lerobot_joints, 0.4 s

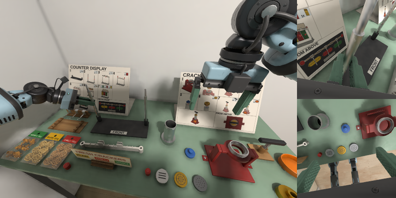R joints 131 30 -71 99 -75 113 -106, 471 -131 294, 0 0 -100, 0 -100 0, 110. L joints 109 73 -85 85 -38 49 -69, 597 379 150, 47 -72 -50, -84 -55 0, 13. Torso joints 374. Base. Camera 212 15 491, 80 13 -59, 17 -99 0
{"right_j1.pos": 131.2, "right_j2.pos": 29.7, "right_j3.pos": -70.7, "right_j4.pos": 98.6, "right_j5.pos": -75.0, "right_j6.pos": 112.8, "right_j7.pos": -106.3, "right_grip.pos": 100, "left_j1.pos": 109.1, "left_j2.pos": 73.2, "left_j3.pos": -85.3, "left_j4.pos": 85.0, "left_j5.pos": -38.4, "left_j6.pos": 49.0, "left_j7.pos": -68.8, "left_grip.pos": 12, "t1.pos": 373.9, "forward.pos": 0.0, "left.pos": 0.0, "turn_left.pos": 0.0}

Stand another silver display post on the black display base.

{"right_j1.pos": 131.1, "right_j2.pos": 29.7, "right_j3.pos": -70.8, "right_j4.pos": 98.5, "right_j5.pos": -75.1, "right_j6.pos": 112.7, "right_j7.pos": -106.4, "right_grip.pos": 100, "left_j1.pos": 109.3, "left_j2.pos": 73.0, "left_j3.pos": -87.5, "left_j4.pos": 84.7, "left_j5.pos": -36.5, "left_j6.pos": 47.6, "left_j7.pos": -71.2, "left_grip.pos": 0, "t1.pos": 374.5, "forward.pos": 0.0, "left.pos": 0.2, "turn_left.pos": 0.0}
